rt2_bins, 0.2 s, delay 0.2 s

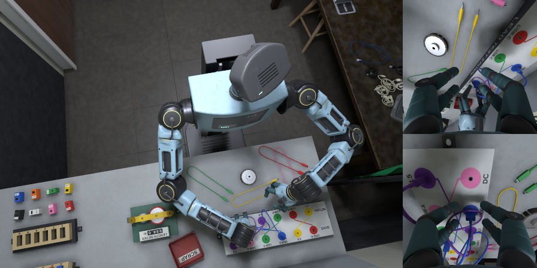R 523 -24 80, 1 19 -98, -100 1 -1, 36, tips 19 -26 131, 19 26 131, -19 31 131, -19 -29 131. L 429 115 165, 11 -26 -96, 88 47 -2, 38, tips 19 27 131, 19 -27 131, -19 -28 131, -19 27 131. Base. Camera 361 -188 1209, -24 5 -97, 18 98 0

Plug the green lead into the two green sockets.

0 128 111 158 128 128 126 168 128 128 128 128 128 128 128 128 128 128 129 129 113 136 128 124 124 99 167 128 128 128 128 128 128 128 128 128 128 128 128 128 128 128
